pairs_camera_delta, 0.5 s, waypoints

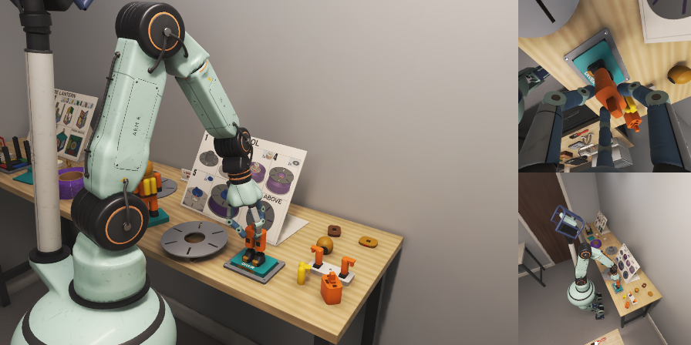R -19 160 1135, 19 93 31, 98 -16 -13, 36, tips 0 -23 147, 26 15 147, -21 13 146. Base. Camera 1550, 1 -92 -39

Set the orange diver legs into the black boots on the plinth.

position x=-1 y=+11 z=+4 rotation rx=+0.4 ry=+1.8 rz=+0.6 grip=-16 thumb thumb_x=+0 thumb_y=+4 thumb_z=-1 index index_x=-7 index_y=-7 index_z=-3 middle middle_x=+1 middle_y=+2 middle_z=+0
